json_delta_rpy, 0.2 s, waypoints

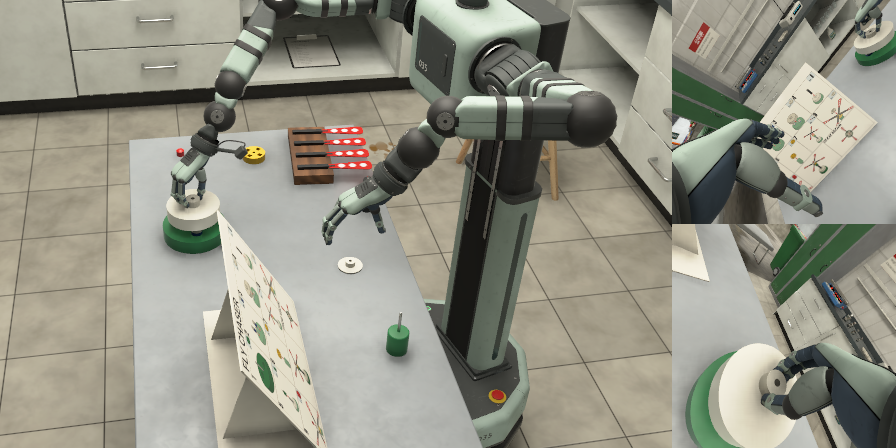R 627 -170 102, 0 2 -100, 97 25 0, 23, tips 14 19 105, 21 56 106, 6 53 105, -9 36 46. L 469 321 321, 0 0 -100, -97 26 0, 81, tips 13 10 103, 18 -89 104, 3 -89 105, -11 -90 102. Base. Camera 1064 1405 1292, -36 -70 -61, -90 43 4

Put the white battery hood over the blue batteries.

{"right": {"position": {"x": -0.1, "y": 0.1, "z": -3.3}, "grip": 0.10, "thumb": {"thumb_x": 1.1, "thumb_y": 13.2, "thumb_z": -3.1}, "index": {"index_x": -1.5, "index_y": -8.1, "index_z": -2.1}, "middle": {"middle_x": -0.8, "middle_y": -3.5, "middle_z": -1.6}, "ring": {"ring_x": 0.0, "ring_y": 0.0, "ring_z": -0.1}}, "left": {"position": {"x": 0.0, "y": 0.2, "z": 0.0}}, "base": {"forward": -0.1, "left": 0.1, "turn_left": 0.0}}
